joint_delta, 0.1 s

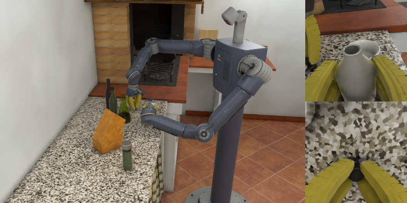R joints 87 51 -109 101 -120 82 -84, 567 -340 14, 0 0 -100, 93 36 0, 7. L joints 36 -2 -42 74 -113 91 -101, 487 -230 43, -39 -89 -25, -91 41 0, 48. Camera 1109 1441 932, -32 -85 -42, -93 36 0

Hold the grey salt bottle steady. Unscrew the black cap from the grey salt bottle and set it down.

R497499500498499497501494 L500500500499501500499490
